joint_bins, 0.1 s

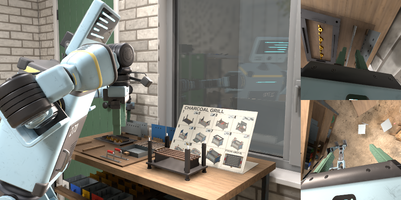R joints 148 75 -94 128 -64 108 -124, 330 -341 305, 1 0 -100, 0 -100 0, 110. L joints 129 107 -102 74 84 -94 -75, 225 771 121, 0 0 -100, 66 75 0, 28. Torso joints 445. Base. Camera 448 -1219 482, -3 99 -11, 100 3 0

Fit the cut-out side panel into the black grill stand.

128 128 128 128 128 128 128 255 127 128 125 128 129 132 128 65 128 128 128 128
